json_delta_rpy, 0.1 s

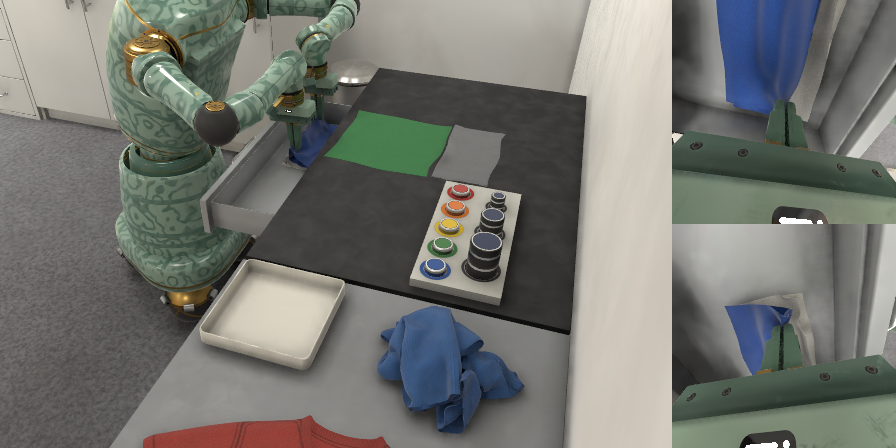R 487 -120 723, 5 -1 -100, -100 0 -5, 2. L 485 55 722, 5 0 -100, -100 0 -5, 2. Base. Camera 1063 -1423 1553, -27 75 -61, 94 33 0

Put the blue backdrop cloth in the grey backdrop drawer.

{"right": {"position": {"x": -5.4, "y": 0.5, "z": -4.6}, "grip": 0.05}, "left": {"position": {"x": -5.4, "y": 0.3, "z": -5.3}, "grip": 0.00}}
